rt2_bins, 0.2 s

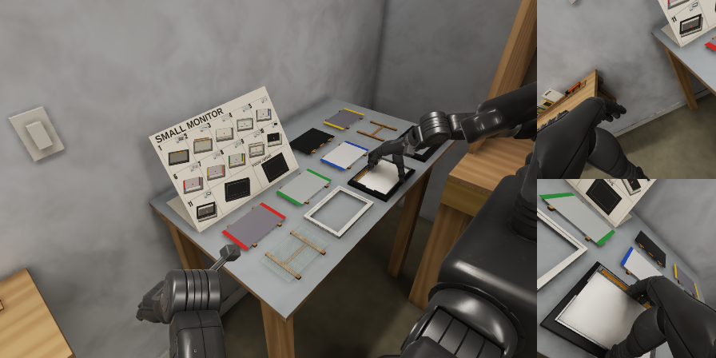R 423 -334 32, 1 -3 -100, 100 4 1, 94, tips 14 -7 124, 21 101 125, 4 103 125, -12 98 122, -28 97 106. L 438 419 103, 0 0 -100, -99 -17 0, 96, tips 15 12 123, 21 -106 124, 4 -106 125, -13 -107 122, -28 -104 102. Base. Camera 47 508 706, 59 -52 -62, -70 -71 -7

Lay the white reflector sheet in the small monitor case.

0 128 128 133 128 128 128 4 128 128 128 128 128 128 128 128 128 128 128 128 128 129 128 128 128 128 128 128 128 0 128 128 128 128 128 128 128 128 128 128 128 128 128 128 128 128 128 128
